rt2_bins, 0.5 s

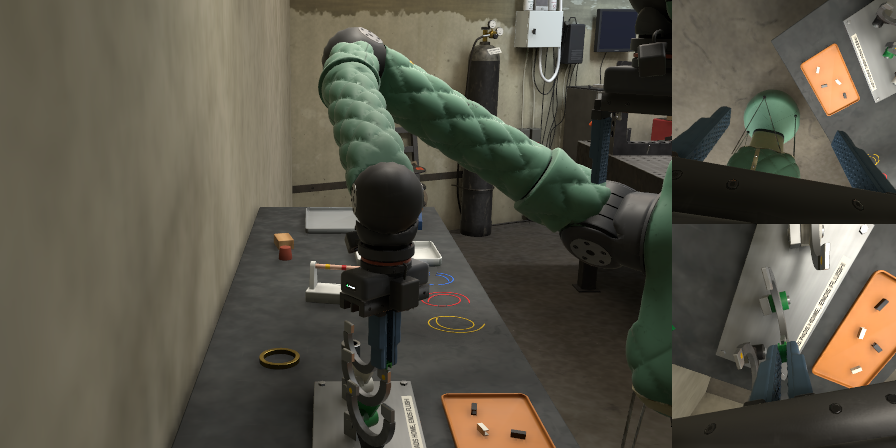R 687 -250 136, 0 0 -100, -99 12 0, 8. L 543 9 382, 0 0 -100, 0 -100 0, 110. Camera 1366 325 543, -69 -67 -25, -70 72 0

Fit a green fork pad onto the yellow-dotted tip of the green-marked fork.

0 127 128 121 128 128 128 254 128 128 128 128 128 128 0
